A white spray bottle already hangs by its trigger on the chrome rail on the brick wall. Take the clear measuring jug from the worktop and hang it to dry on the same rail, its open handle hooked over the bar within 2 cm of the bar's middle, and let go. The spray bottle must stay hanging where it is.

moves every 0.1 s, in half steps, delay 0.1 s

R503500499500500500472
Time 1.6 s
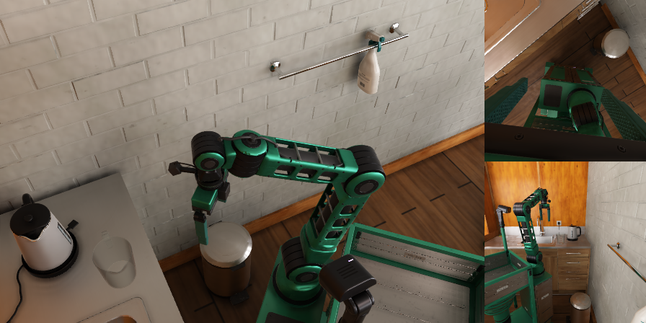C551 R487771421500600500532500595128e585736435

R491504491500504500500
R476512477500510500500
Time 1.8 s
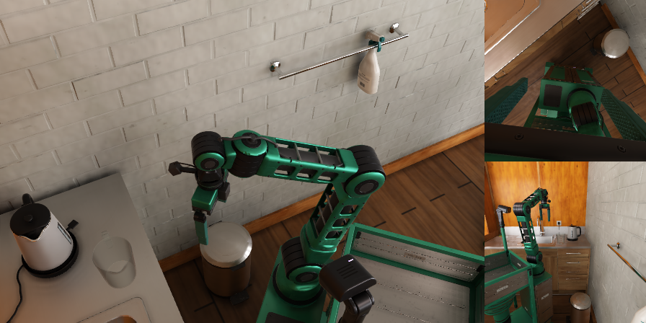C551 R487771421500600500532500595128e585736435

R455522465499520502500
R442530460497530501500
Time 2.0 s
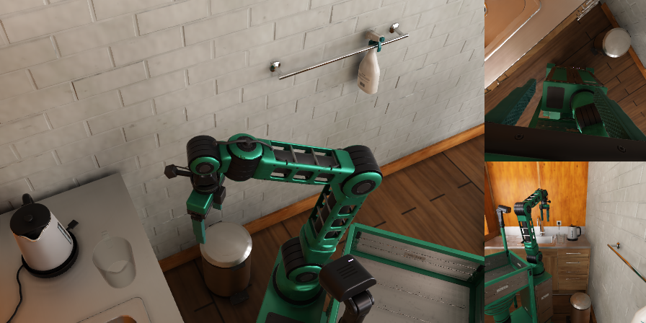C551 R482773417500600500538500592100e581735434

R430534461497538501500
R427532467497540501500
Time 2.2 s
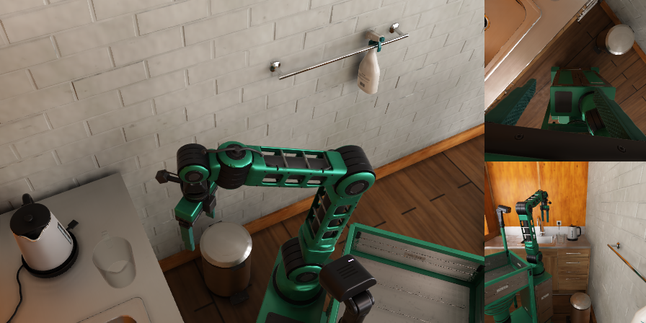C551 R477776414500600499547501588100e578734434

R426530473498540504500
R427530480498540504500
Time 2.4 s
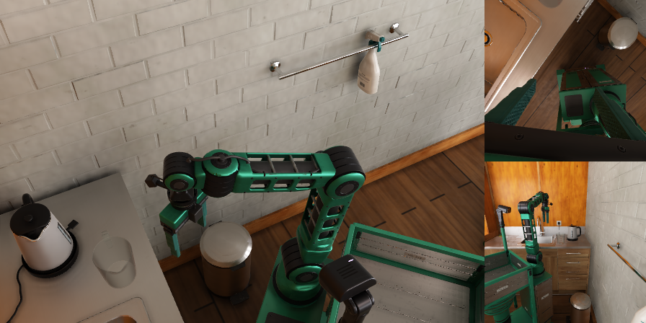C551 R469779411500600499559501581100e571733432

R427530486498540504500
R421530493499540502500
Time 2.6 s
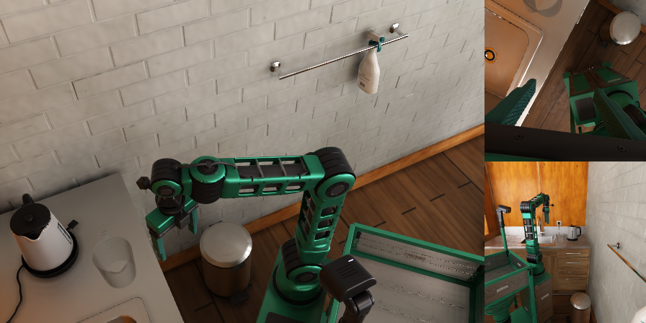C551 R462783409499600498570502571100e565733431

R414532502498540504500
R404536513498538504500
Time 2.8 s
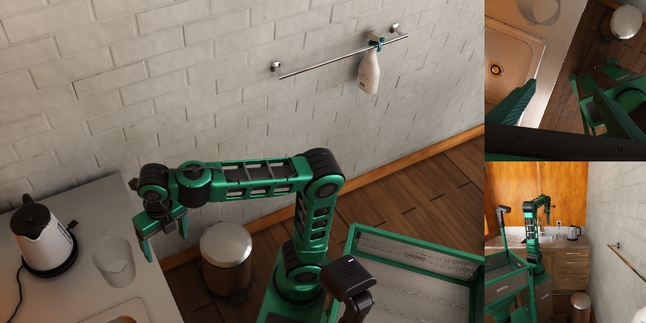C551 R453786409498600498580503560100e558733430

R402538523498530504500
R400542536498520504500
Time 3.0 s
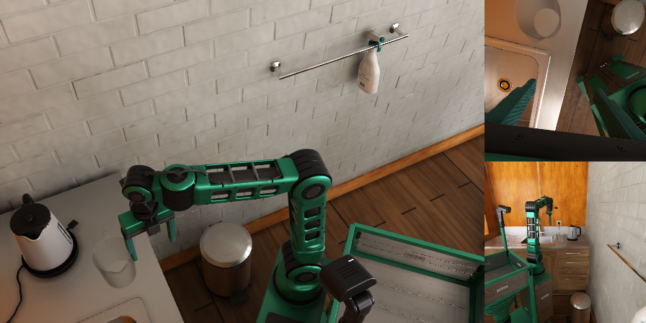C551 R441792412497600498588504547100e545733429

R409546549500510504500
R416552557500504504500
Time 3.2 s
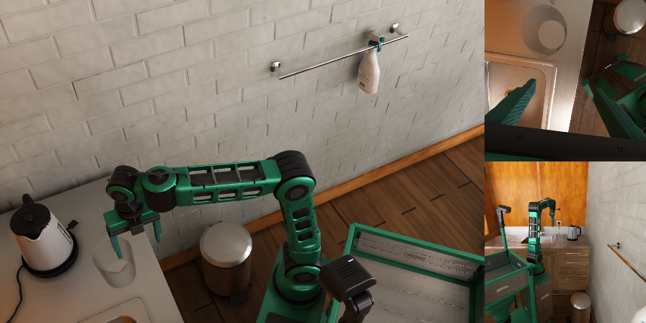C551 R433795415496600497590505544100e541734429

R431560555
R447562554498500504500
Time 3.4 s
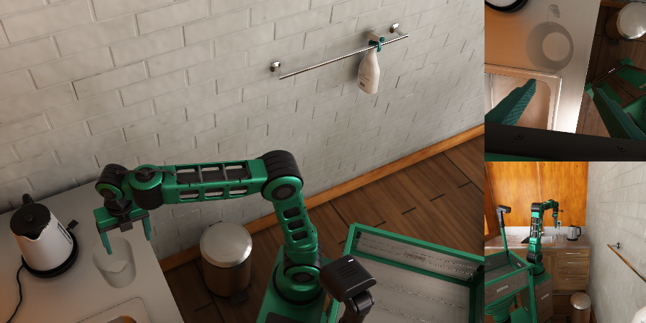C551 R423803423495600498590505543100e531736432

R465554539
R481540524
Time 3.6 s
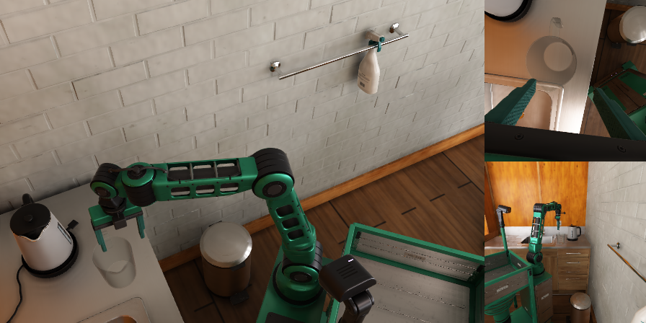C551 R419808426495600497590506543100e529737434

R494522508
hold
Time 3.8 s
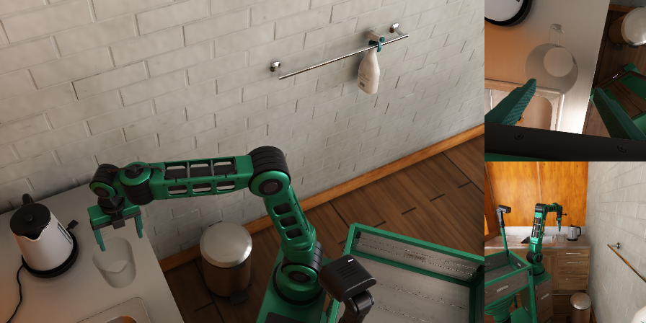C551 R417812429494600497590507543100e527737436

hold
hold
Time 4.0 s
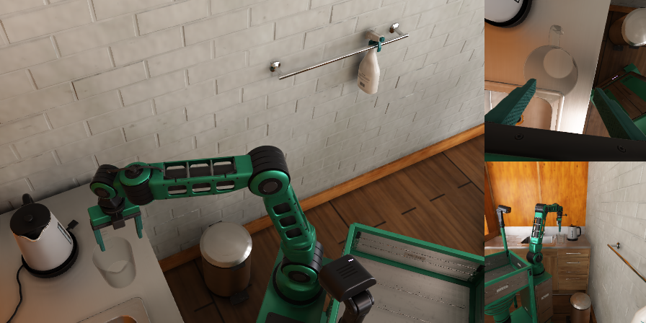C551 R417812429494600497590507543100e527737436

hold
hold
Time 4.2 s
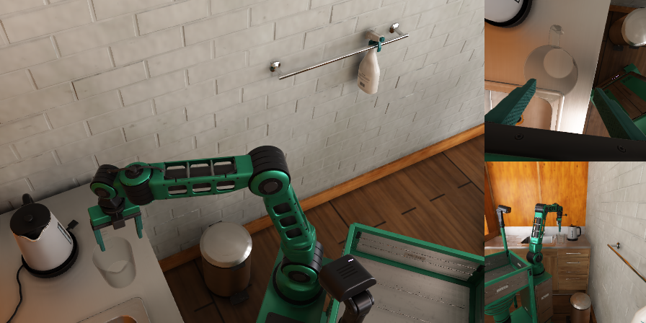C551 R417812429494600497590507543100e527737436

hold
R507496499
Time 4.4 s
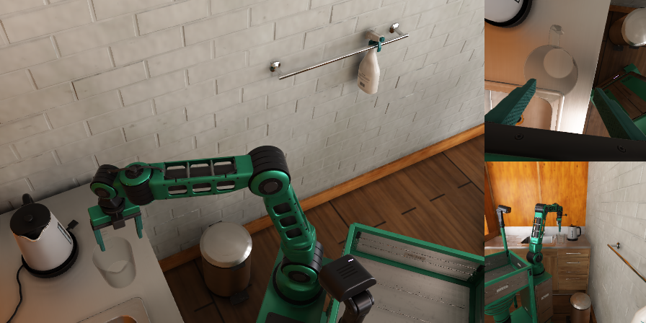C551 R417812429494600497590507543100e527737436

hold
hold
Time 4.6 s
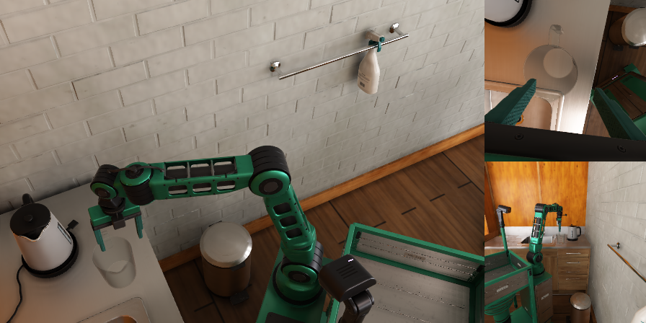C551 R418812429494600497590507543100e527737436

hold
hold
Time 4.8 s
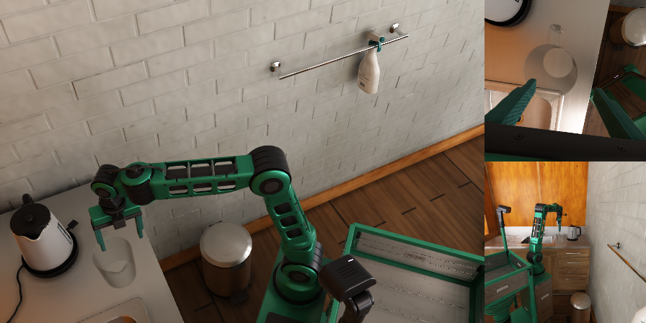C551 R418812429494600497590507543100e527737436

R510512507500500500492
R515528514
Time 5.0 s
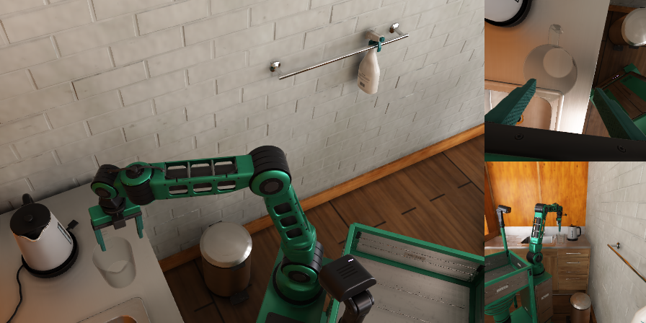C551 R418812429494600497590507543100e527737436

R519544520
R516556517
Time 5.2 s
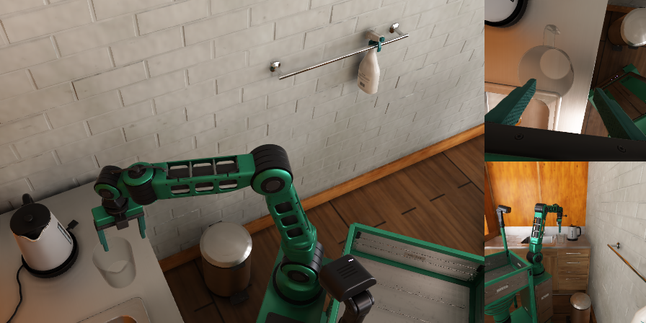C551 R419816430494600497590507543092e528737437

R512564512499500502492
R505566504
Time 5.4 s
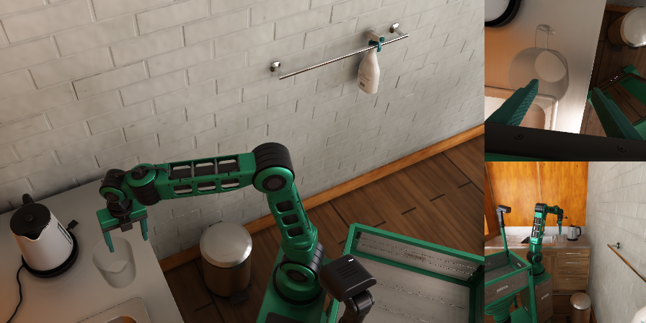C551 R421822432494600497590507543084e530737438

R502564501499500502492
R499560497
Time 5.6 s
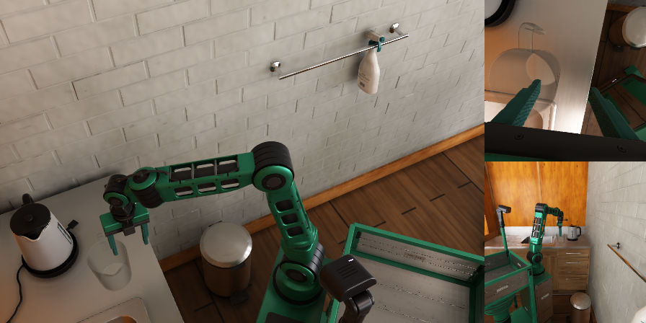C551 R421829433494600497590507543076e529737439

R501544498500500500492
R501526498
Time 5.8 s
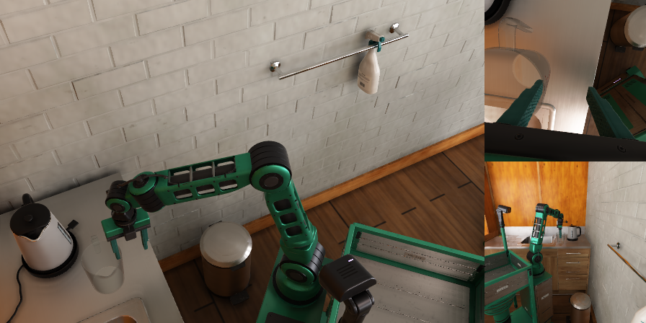C551 R420836432494600497590507543068e527737440

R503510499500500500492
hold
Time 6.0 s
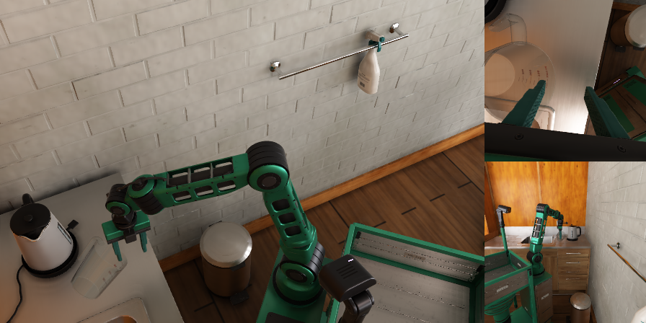C551 R420838432494600497590507543060e527738440

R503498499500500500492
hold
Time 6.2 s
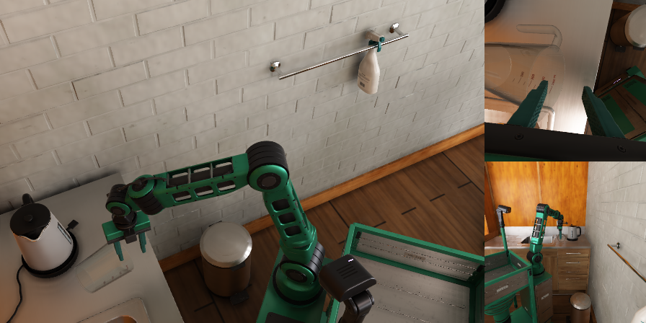C551 R420838432494600497590507543052e527738440

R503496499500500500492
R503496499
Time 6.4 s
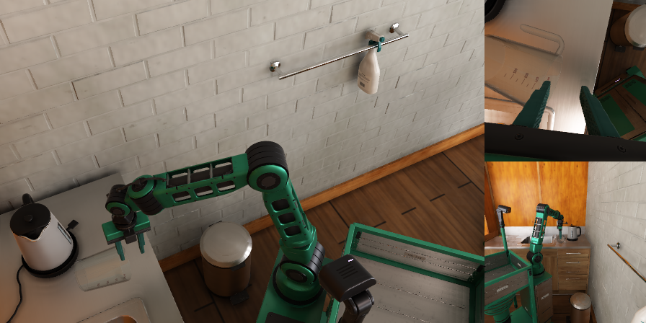C551 R420838432494600497590507543044e526738440

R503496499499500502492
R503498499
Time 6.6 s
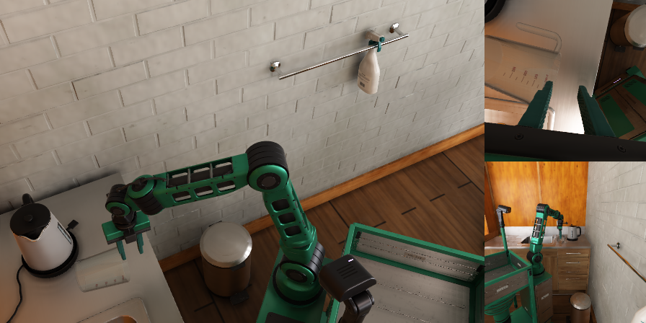C551 R420838432494600497590507543036e527738440

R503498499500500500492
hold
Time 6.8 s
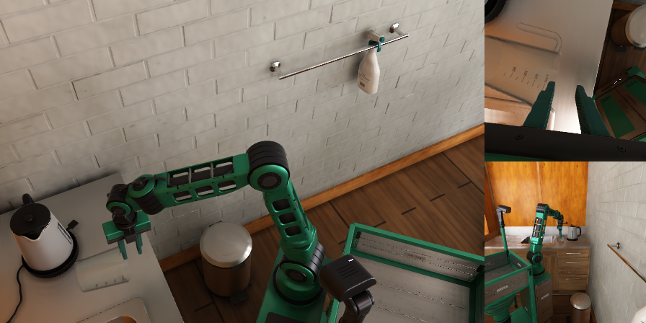C551 R420838432493600497590507543028e527738441

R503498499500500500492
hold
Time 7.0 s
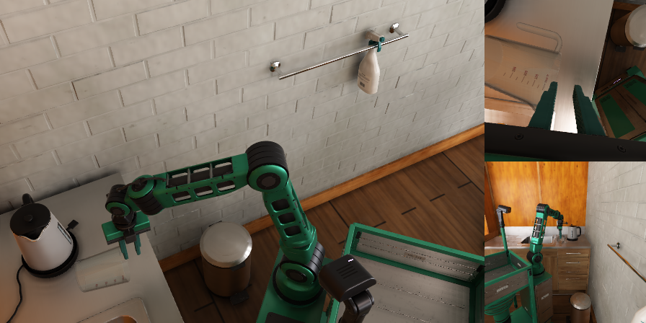C551 R420838432494600497590507543020e526738441

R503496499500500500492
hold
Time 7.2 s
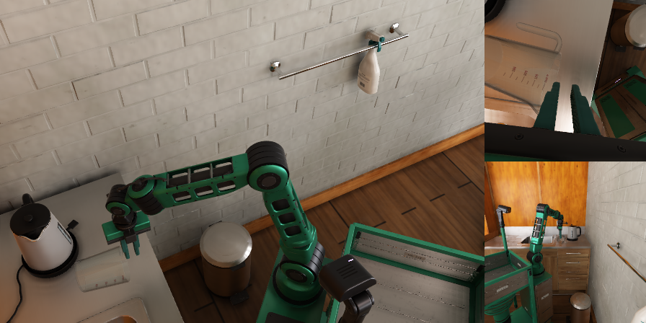C551 R420838432494600497590507543012e526738440

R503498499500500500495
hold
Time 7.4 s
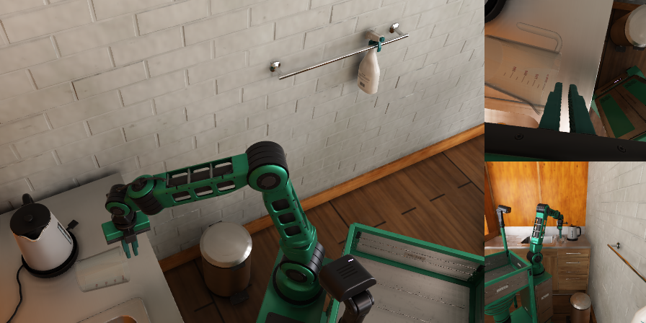C551 R420838432494600497590507543004e526738440

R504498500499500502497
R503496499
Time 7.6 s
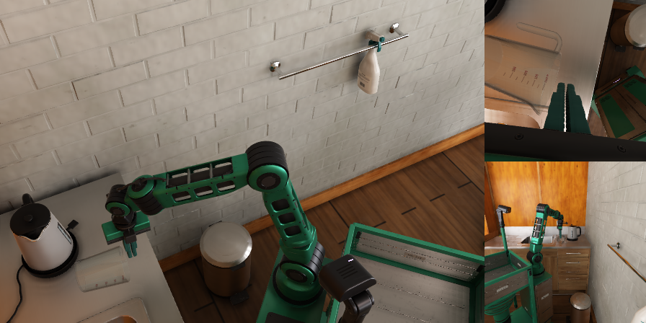C551 R420838432494600497590507543000e526738440

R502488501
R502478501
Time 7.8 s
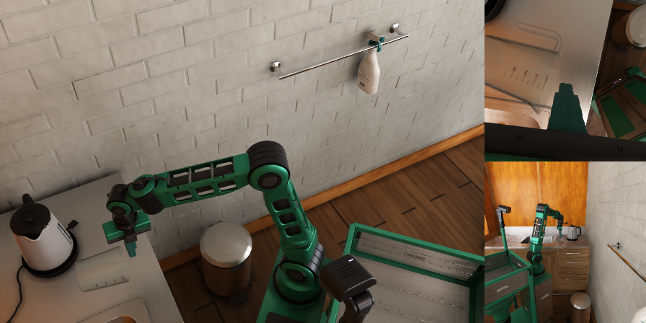C551 R420837432493600496590508543000e527738441

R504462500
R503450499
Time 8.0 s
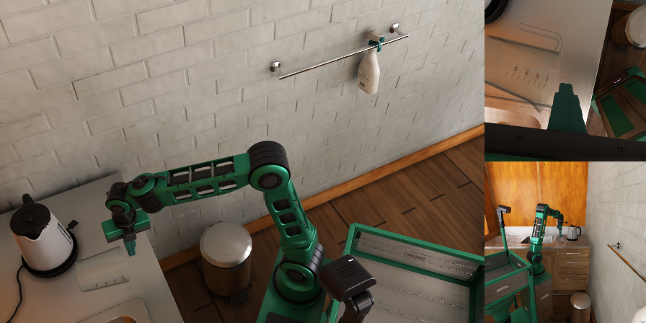C551 R420835432493600496590508543000e527737440

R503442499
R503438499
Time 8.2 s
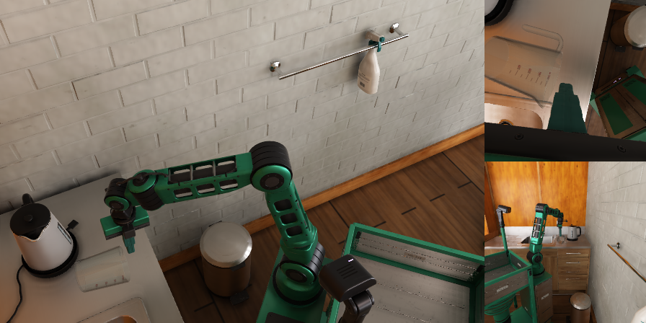C551 R420828432493600496590508543000e529737440

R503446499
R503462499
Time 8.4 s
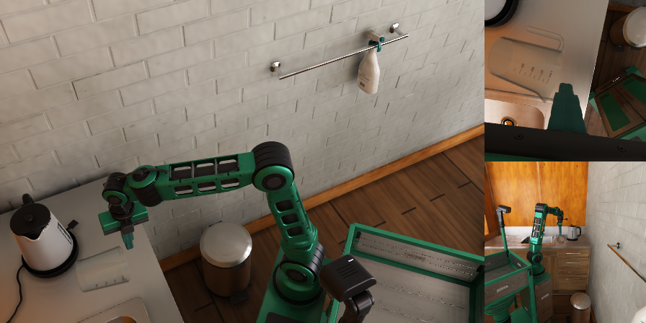C551 R420824432493600496590508543000e530737439

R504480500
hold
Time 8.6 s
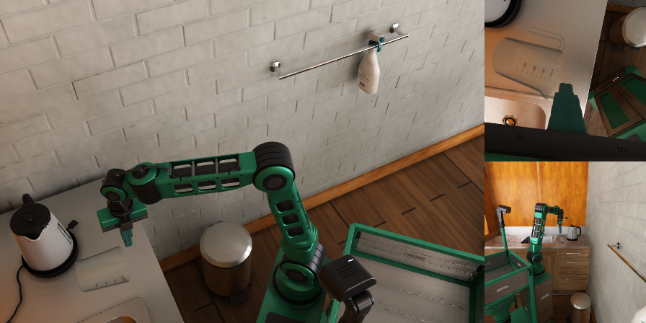C551 R420820432493600496590508543000e530737439

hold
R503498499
